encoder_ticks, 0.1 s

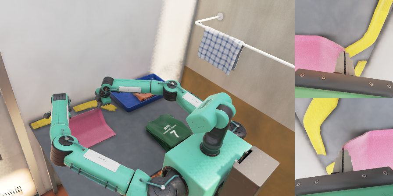R joints 97 0 -103 45 -83 67 -43, 818 43 117, 31 14 -94, -95 5 -30, 1. L joints 100 30 -107 57 -77 64 -69, 834 268 119, 31 -14 -94, 95 -5 32, 2. Torso joints 538. Base. Camera -193 639 1100, 56 -57 -61, -66 -75 9
3148,2046,879,2559,1098,2810,1562,1,3182,2390,828,2698,1175,2781,1262,2,538,0,0,2048

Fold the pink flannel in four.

3154,2080,860,2640,1071,2783,1618,0,3188,2415,808,2766,1150,2740,1307,0,537,0,0,2048
